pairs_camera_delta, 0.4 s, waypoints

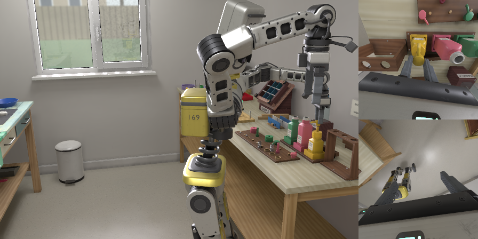R 371 -70 938, 1 96 28, -18 28 -94, 110. L 689 4 1656, 4 96 28, 1 -28 96, 28. Base. Camera 1534, -1 -96 -28

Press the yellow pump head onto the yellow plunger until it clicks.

R: position x=+0 y=+0 z=+0 | L: position x=+0 y=+19 z=+6 rotation rx=-0.5 ry=+0.5 rz=-3.2 grip=-6 | base forward=+0 left=+0 turn_left=+0.0
